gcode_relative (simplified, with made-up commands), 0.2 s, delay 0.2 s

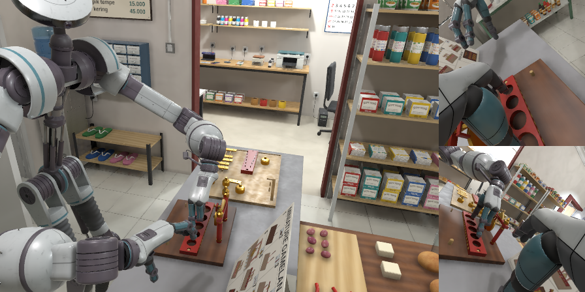R 620 -355 994, 22 43 -87, 37 79 49, 119, tips 21 -14 152, 30 130 154, 6 130 154. L 606 -98 924, 0 0 -100, -10 100 0, 82, tips 21 12 152, 22 -127 154, 9 -54 93. Base. Camera 909 -969 1620, -24 88 -41, 96 28 4

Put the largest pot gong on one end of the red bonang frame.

T2 G91 G1 X0.0 Y0.0 Z10.0 A0.0 B0.0 C0.0 S78.4
T2 M100 (thumb) -0.1 -8.4 1.3
T2 M100 (index) -1.0 4.7 1.3
